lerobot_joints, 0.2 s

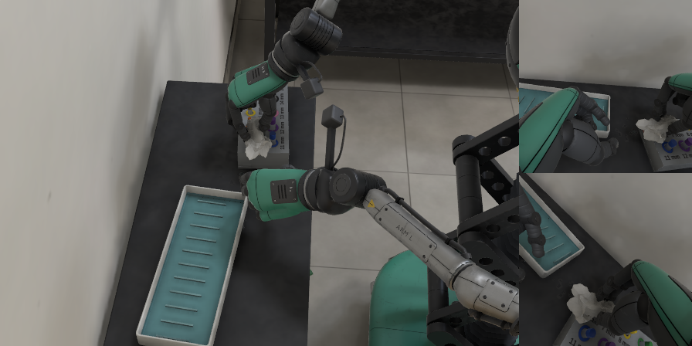R joints 103 18 -118 97 -125 53 -95, 515 35 76, 0 1 -100, 97 22 0, 8, tips 12 29 125, 24 53 126, 8 51 127, -10 43 56, -22 41 51. L joints 40 72 -62 124 26 -32 107, 477 150 91, 20 -68 -71, -96 -29 0, 11, tips 15 -28 124, 15 -65 125, 6 -44 74, -10 -40 66, -21 -39 59. Torso joints 306. Base. Camera 385 897 960, 9 -65 -75, -99 -13 0
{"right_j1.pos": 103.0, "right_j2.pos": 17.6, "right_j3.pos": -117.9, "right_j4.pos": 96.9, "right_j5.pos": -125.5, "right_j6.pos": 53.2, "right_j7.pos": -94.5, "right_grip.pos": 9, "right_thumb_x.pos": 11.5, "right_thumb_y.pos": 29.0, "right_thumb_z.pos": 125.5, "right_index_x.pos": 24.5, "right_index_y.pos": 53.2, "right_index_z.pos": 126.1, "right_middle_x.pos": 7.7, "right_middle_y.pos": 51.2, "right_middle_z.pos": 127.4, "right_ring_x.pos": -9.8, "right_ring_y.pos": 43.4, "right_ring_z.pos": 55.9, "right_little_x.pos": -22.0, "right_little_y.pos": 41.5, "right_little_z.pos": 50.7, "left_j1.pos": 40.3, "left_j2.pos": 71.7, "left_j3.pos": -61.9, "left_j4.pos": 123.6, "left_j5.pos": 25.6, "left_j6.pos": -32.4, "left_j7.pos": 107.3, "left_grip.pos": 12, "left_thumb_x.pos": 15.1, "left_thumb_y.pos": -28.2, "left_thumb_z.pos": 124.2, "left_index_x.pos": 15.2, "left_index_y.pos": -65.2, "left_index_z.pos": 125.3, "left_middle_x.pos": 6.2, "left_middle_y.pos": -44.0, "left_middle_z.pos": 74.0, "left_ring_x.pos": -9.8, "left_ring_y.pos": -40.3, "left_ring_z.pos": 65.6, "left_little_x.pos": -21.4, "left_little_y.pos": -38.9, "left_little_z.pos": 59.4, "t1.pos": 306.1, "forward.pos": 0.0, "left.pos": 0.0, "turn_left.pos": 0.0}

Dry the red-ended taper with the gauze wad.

{"right_j1.pos": 104.8, "right_j2.pos": 19.4, "right_j3.pos": -117.3, "right_j4.pos": 98.0, "right_j5.pos": -123.4, "right_j6.pos": 53.4, "right_j7.pos": -96.6, "right_grip.pos": 0, "right_thumb_x.pos": 15.4, "right_thumb_y.pos": 43.8, "right_thumb_z.pos": 122.2, "right_index_x.pos": 22.2, "right_index_y.pos": 46.5, "right_index_z.pos": 123.8, "right_middle_x.pos": 5.6, "right_middle_y.pos": 42.8, "right_middle_z.pos": 123.1, "right_ring_x.pos": -10.0, "right_ring_y.pos": 42.7, "right_ring_z.pos": 56.4, "right_little_x.pos": -21.7, "right_little_y.pos": 41.5, "right_little_z.pos": 50.7, "left_j1.pos": 40.3, "left_j2.pos": 71.7, "left_j3.pos": -61.9, "left_j4.pos": 123.6, "left_j5.pos": 25.5, "left_j6.pos": -32.4, "left_j7.pos": 107.3, "left_grip.pos": 12, "left_thumb_x.pos": 15.0, "left_thumb_y.pos": -28.2, "left_thumb_z.pos": 124.2, "left_index_x.pos": 14.9, "left_index_y.pos": -66.1, "left_index_z.pos": 125.5, "left_middle_x.pos": 6.2, "left_middle_y.pos": -43.9, "left_middle_z.pos": 74.0, "left_ring_x.pos": -9.9, "left_ring_y.pos": -40.2, "left_ring_z.pos": 65.3, "left_little_x.pos": -20.7, "left_little_y.pos": -39.3, "left_little_z.pos": 59.2, "t1.pos": 306.2, "forward.pos": 0.1, "left.pos": 0.0, "turn_left.pos": 0.0}
